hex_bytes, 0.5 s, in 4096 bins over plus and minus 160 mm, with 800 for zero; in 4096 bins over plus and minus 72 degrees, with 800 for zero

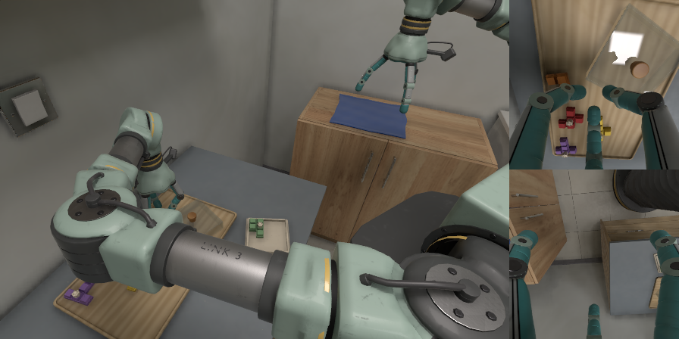R 370 312 705, 0 100 0, -85 0 -53, 142, tips 0 -82 147, 71 41 147, -71 41 147. L -219 546 490, 1 100 0, 98 -1 22, 25, tips 0 21 147, 18 -10 147, -17 -10 147. Base. Camera 1453, 2 64 77, 100 -3 0

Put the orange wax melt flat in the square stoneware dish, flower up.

8008047FF8008008000008008008008008008008008008008526009678088018BFD35800800800800800800800800800800800800
